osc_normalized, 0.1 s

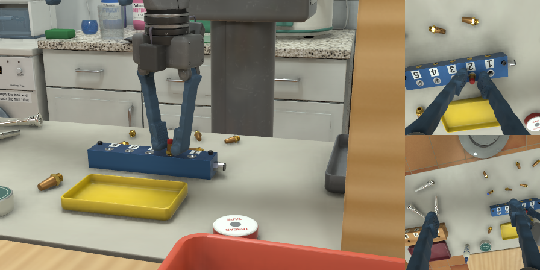R 373 -183 252, 0 0 -100, 0 100 0, 124. L 502 10 49, 0 0 -100, 30 95 0, 19. Camera 1220 293 300, -91 -29 -30, -30 95 -1

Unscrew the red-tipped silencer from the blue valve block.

[0.000, 0.000, 0.000, 0.000, 0.000, 0.000, -1.00, 0.000, 0.000, 0.000, 0.000, 0.000, 0.000, 0.99]
